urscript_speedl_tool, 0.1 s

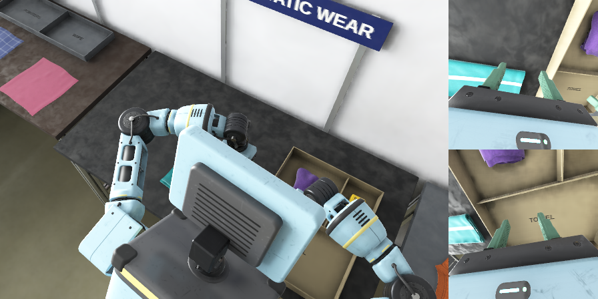R 245 1071 405, -9 99 7, 83 12 -55, 58. L 63 1074 595, 12 99 -7, 82 -14 -56, 69. Base. Camera 1184, 0 85 52, 100 0 0

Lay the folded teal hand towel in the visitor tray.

speedl(in_tool([-0.056, -0.180, 0.040, 0.15, -0.02, 0.06]), a=5) # right
rq_move(120) # right
speedl(in_tool([-0.100, -0.207, -0.025, -0.13, 0.04, 0.00]), a=5) # left
rq_move(99) # left
set_base([0.000, 0.000, 0.00])
